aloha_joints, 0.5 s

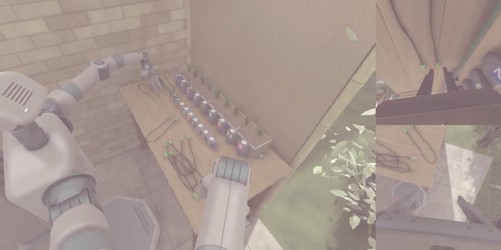R joints -4 115 15 124 -63 84 -143, 406 -444 260, 0 0 -100, 0 -100 0, 128. L joints 85 49 -100 36 -47 85 80, 710 513 49, 8 -55 -83, 99 15 0, 30. Torso joints 635. Base. Camera 219 -554 885, 40 56 -73, 81 -59 -1
[1.491, 0.862, -1.744, 0.628, -0.816, 1.476, 1.388, 0.24, -0.076, 2.013, 0.269, 2.158, -1.104, 1.471, -2.501, 1.00, 0.635, 0.000, 0.000, 0.000]

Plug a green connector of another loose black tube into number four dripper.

[1.434, 0.838, -1.732, 0.581, -0.805, 1.458, 1.341, 0.24, -0.075, 2.013, 0.268, 2.158, -1.104, 1.471, -2.501, 1.00, 0.635, 0.000, 0.000, 0.000]
